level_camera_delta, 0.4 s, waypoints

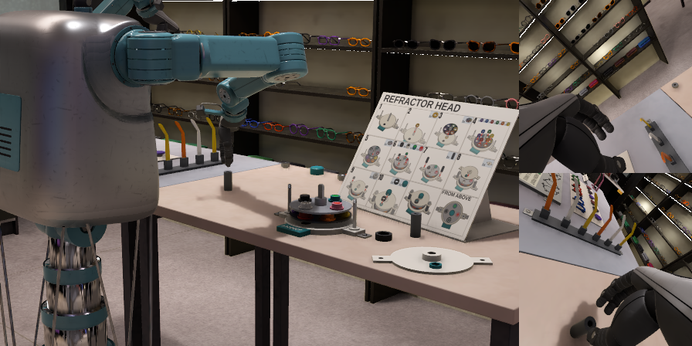R -84 398 2045, 0 100 0, -8 0 100, 30, tips 15 24 124, 24 70 126, 6 70 125. L -265 144 2310, 0 100 0, -58 0 -82, 36, tips 15 -21 125, 24 -72 125, 6 -73 125. Base. Camera 1340, 0 21 98, 100 0 0

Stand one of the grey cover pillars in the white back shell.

R502531500500500500488t501506500i500492499m501495500 L500500500500500500501t500500500i500500500m500501500 B500500500
